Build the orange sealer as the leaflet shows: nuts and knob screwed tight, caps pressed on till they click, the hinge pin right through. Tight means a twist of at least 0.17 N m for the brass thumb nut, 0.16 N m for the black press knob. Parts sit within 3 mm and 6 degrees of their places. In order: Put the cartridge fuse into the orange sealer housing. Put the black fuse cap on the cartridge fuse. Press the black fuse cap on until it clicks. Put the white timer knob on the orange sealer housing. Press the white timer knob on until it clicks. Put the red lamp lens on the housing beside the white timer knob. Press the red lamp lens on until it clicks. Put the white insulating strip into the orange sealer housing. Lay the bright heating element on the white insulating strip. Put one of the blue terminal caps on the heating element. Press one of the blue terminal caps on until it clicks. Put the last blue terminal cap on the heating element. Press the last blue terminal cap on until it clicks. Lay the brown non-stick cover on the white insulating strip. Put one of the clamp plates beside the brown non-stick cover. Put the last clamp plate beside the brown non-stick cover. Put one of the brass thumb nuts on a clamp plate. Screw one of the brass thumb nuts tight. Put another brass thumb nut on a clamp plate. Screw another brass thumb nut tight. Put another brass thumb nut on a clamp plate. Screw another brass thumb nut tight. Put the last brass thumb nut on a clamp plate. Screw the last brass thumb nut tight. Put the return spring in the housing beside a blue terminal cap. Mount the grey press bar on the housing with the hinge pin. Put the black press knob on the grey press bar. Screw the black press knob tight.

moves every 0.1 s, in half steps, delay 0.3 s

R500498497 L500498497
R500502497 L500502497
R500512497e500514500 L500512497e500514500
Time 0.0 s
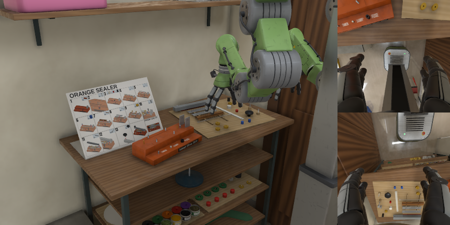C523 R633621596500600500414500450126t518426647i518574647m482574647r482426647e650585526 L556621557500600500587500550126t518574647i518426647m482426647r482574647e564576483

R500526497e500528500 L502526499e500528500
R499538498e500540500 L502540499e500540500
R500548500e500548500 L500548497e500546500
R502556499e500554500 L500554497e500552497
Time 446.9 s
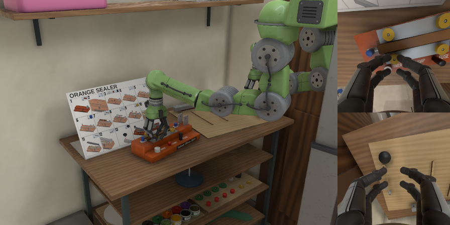C523 R616644659500600500407500464028t518478646i518522646m482522647r482478647e643606591 L485655560499600501585501552011t519514647i518487647m482486647r482514647e550600519

L511490504499410498500
L512490508499388498500i500499500r500501500
L509492511500384500500t500499500i500498500
L506498513500384500500t501498500i500498501
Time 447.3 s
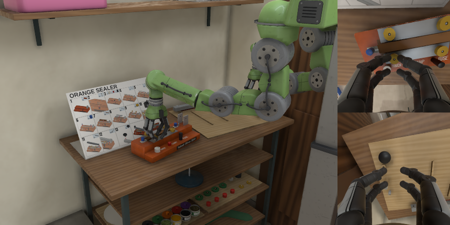C523 R616644659500600500407500464028t518478646i518522646m482522647r482478647e643606591 L485655561499600501578500562013t518516647i518487646m482485647r482515646e550601519

L503500513500384500500
L498498514500384500500
L496498511500384500500
L493498511500384500500
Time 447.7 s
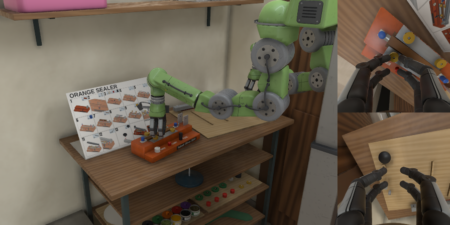C523 R616644658500600500407500464028t518478646i518522646m482522647r482478647e643606591 L487654563500600500508500600015t518516647i518485646m482484647r482516646e550604520

L491500507500384500500
L489498506501384502500
L488498502501382502500
L487500500500382500500
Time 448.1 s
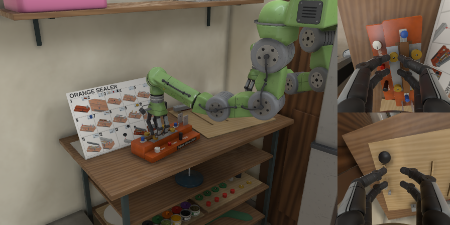C523 R616644659500600500407500464028t518478646i518522646m482522647r482478647e643606591 L486654566500600500431500573015t519516647i518485647m482484647r482516646e548607523

L488500497500384500500
L488498494500384500500
L488498492500384500500
L490498490500384500500
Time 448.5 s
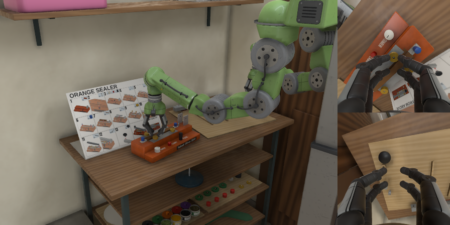C523 R616644659500600500407500464028t518478646i518522646m482522647r482478647e643606591 L483654567500600500400500497015t519516647i518485647m482484647r482516646e545610524

L493500488500384500500
L496498485500384500500
L498498484500384500500
L500498484500384500500
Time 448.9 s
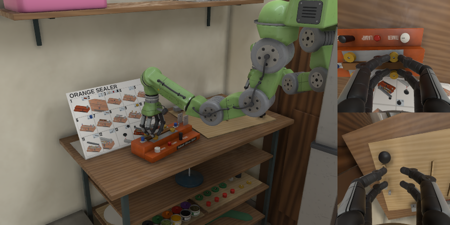C523 R616644659500600500407500464028t518478646i518522646m482522647r482478647e643606591 L480654566500600500435500424015t519516647i518485647m482484647r482516646e543612525

L505500483500384500500
L506498485500384500500
L510498487500384500500
L511498488500384500500
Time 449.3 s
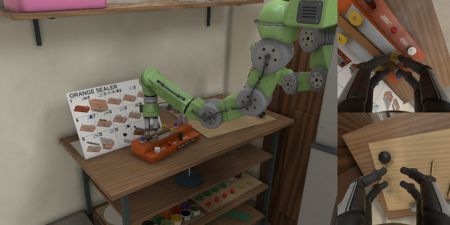C523 R616644659500600500407500464028t518478646i518522646m482522647r482478647e643606591 L480654563500600500513500401015t519516647i518485647m482484647r482516646e542615524

L514500492500384500500
L513502494500384500500
L515504496500392500500
L512502498500430500500
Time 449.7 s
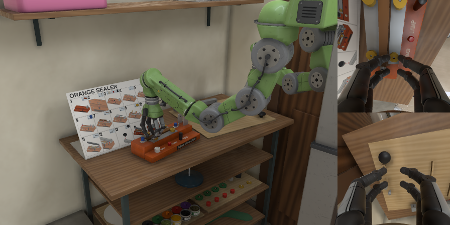C523 R616644659500600500407500464028t518478646i518522646m482522647r482478647e643606591 L481654560500600500582500443015t519516647i518485647m482484647r482516646e543619523

hold
L502498499500496500500
hold
L500500497500502500500t500498500i500501500m500502500r500498501
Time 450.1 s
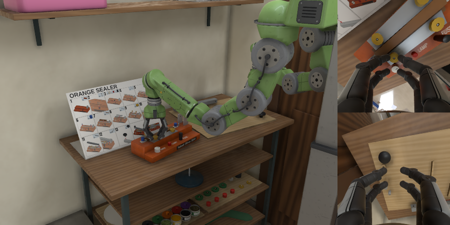C523 R616644659500600500407500464028t518478646i518522646m482522647r482478647e643606591 L484655560500600500599500511015t519516647i518485647m482484647r482516646e545620522

L499504498500512500500t500497499i500505498m500505499r500496499
L499510498500530500500t500499500i500501500m500502500r500499500
L494510499500566500500t500497499i500504499m500503499r500497499
L490508500500600500500t500494498i500509497m500507497r500493497
L488508504499620498500
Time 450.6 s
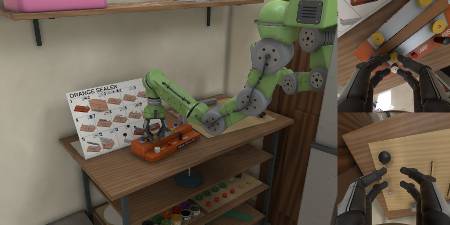C523 R616644659500600500407500464028t518478646i518522646m482522647r482478647e643606591 L483655560500600500600500510013t519514647i518485647m482486646r482515647e545620522

L489508506497626500500t500494498i500510497m500506498r500493498
L492508506498626501500i500509497
L495508509500624500500i500507498m500501500r500499500
L497508510500624500500t499497499i500505498m500499500r500501500
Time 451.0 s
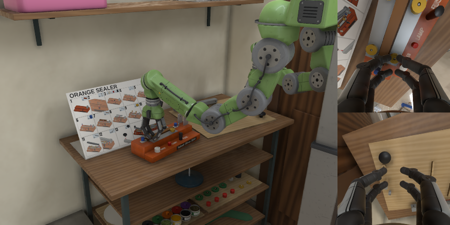C523 R617644658500600500407500464028t518478646i518522646m482522647r482478647e643606591 L481655560500600501586500450009t519512646i518487646m482492644r482509644e543618522

L499508511498626501500t499498500i500504499m500497501r500503501
L502508512498626501500t499499500i500503499m500496501r500504501
L504508512498626501500t499500500i500502500
L507508509501624502500m500497501r500503501
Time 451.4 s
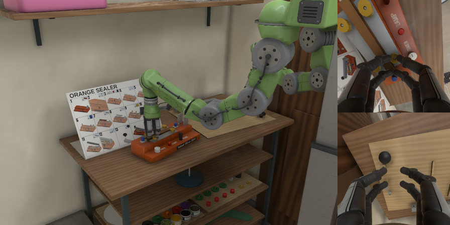C523 R617644659500600500407500464028t518478646i518522646m482522647r482478647e643606591 L480655563501600501516500401009t519512646i518488646m482493644r482507644e542615524

L509508508501624502500
L511508504500626500500t499497499i500506498m500503499r500497499
L512508503500626500500t500495499i500509497m500507498r500494498
L514508502500626500500i500510496m500507497r500493497
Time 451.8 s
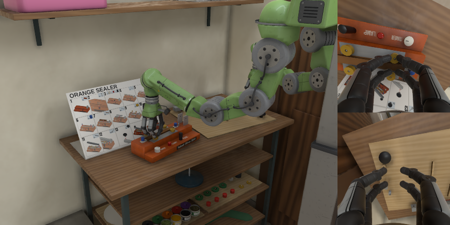C523 R617644659500600500407500464028t518478646i518522646m482522647r482478647e643606591 L481655566500600500433500425009t519512645i518487646m482489645r482511645e543612525

L516508498501624502500i500510497r500496498
L515508493503626500500t499498499i500508498m500500499r500499500
L514508492502626499500t499499500i500507499m500498501r500502501
L511508488500626500500t499500500i500505499m500497502r500503502
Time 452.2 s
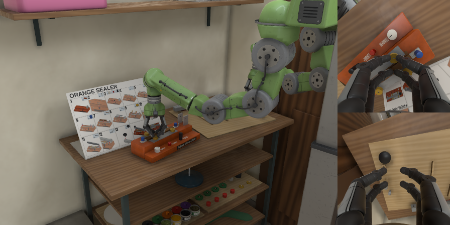C523 R617644659500600500407500464028t518478646i518522646m482522647r482478647e643606591 L483655567500600499400500504009t519511645i518486646m482493644r482507644e545610525

L510508487500626500500t500501500i500504499m500496502r500504501
L506510485500624497500r500504501
L503508485500624497500i500503500m500497501
L500508484502626499500t500501501
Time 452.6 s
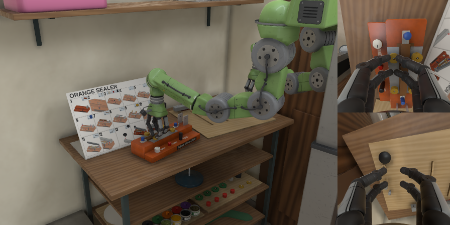C523 R617644658500600500407500464028t518478646i518522646m482522647r482478647e643606591 L486655565499600500440500580009t518511645i518486646m482492644r482508644e548608523

L498508484502626499500t500498500i500507498m500503499r500497499
L493508485499626498500t500497499i500510497m500506497r500494498
L493508488499618498500i500508497m500505498r500495498
L497508490499576498500t500499500i500506499m500501500r500499500
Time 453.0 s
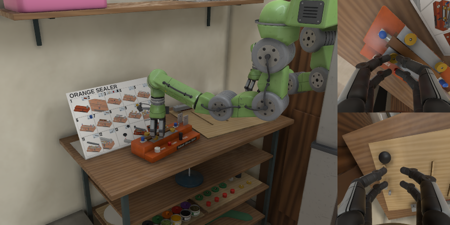C523 R617644659500600500407500464028t518478646i518522646m482522647r482478647e643606591 L487656562499600500524500597010t518511645i518486646m482488646r482512645e550605520

Li500504499m500497501r500503501
L503508495499506498500t500500501m500497501
Li500502499m500497501r500504501
Lt500501501i500502500m500497501r500503501
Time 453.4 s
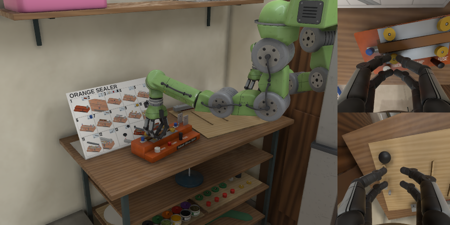C523 R616644659500600500407500464028t518478646i518522646m482522647r482478647e643606591 L485656560499600500584500554008t519511645i518487646m482493644r482508644e550601519

L505508496499492498500
L508500501499454498500t500502501i500501500m500497501r500502501
L511492504499412498500t500503501i500499500m500497501r500503501
L512492508499388498500t500504501i500498500m500496501r500503501
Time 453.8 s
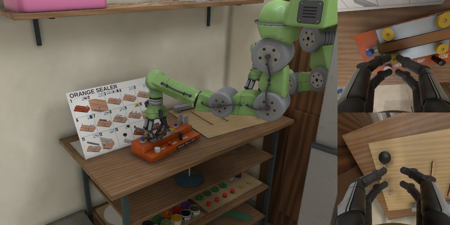C523 R617644659500600500407500464028t518478646i518522646m482522647r482478647e643606591 L485655560499600500586500552008t519511646i518487646m482489645r482511645e550601519

L509494511500382500500i500498500
L506498513500382500500
L503498513500384500500
L499498511500384500500r500501500
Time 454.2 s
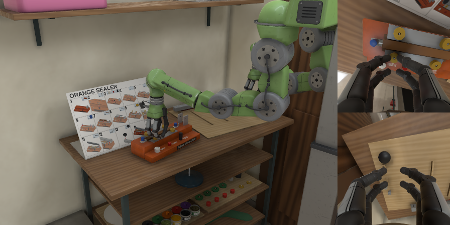C523 R616644659500600500407500464028t518478646i518522646m482522647r482478647e643606591 L486654561500600500548500588012t519514647i518486646m482486646r482514646e550603520

L494498512500384500500
L493500511500384500500
L492500509500384500500
L489498506500384500500
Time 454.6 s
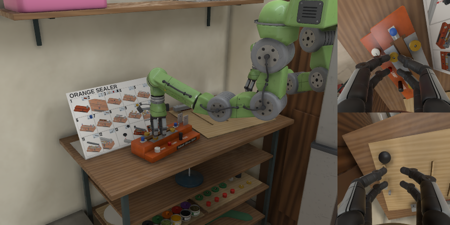C523 R616644659500600500407500464028t518478646i518522646m482522647r482478647e643606591 L487654564500600500467500594015t519515647i518485647m482484647r482515646e549607522

L488498504500384500500
L487498500500384500500
L488498497500384500500
L488498494500384500500
